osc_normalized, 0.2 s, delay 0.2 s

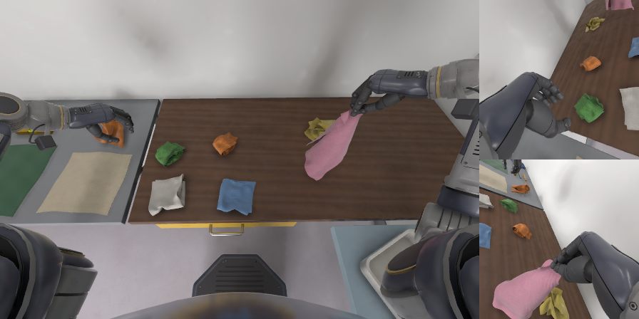R 469 -297 1120, 15 19 -97, 59 76 25, 0, tips 14 50 123, 22 50 125, 3 52 127, -13 47 122, -27 49 109. L 496 364 1001, 15 -19 -97, -61 76 -24, 36, tips 15 -21 124, 21 -72 125, 4 -72 125, -12 -72 122, -28 -74 109. Base. Head 0 57. Camera 103 0 1470, 54 0 -84, 0 -100 0

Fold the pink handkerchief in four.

[-0.004, 0.016, 0.058, 0.009, -0.009, -0.037, 1.00, 0.000, 0.000, 0.000, 0.000, 0.000, 0.000, 0.000, 0.000, 0.000, 0.000, 0.000, 0.000, 0.000, 0.000, 0.000, 0.000, 0.000, 0.000, 0.000, 0.000, 0.000, 0.26, 0.000, 0.000, 0.000, 0.000, 0.000, 0.000, 0.000, 0.000, 0.000, 0.000, 0.000, 0.000, 0.000, 0.000, 0.000, 0.000, 0.000, 0.000, 0.000, 0.000]
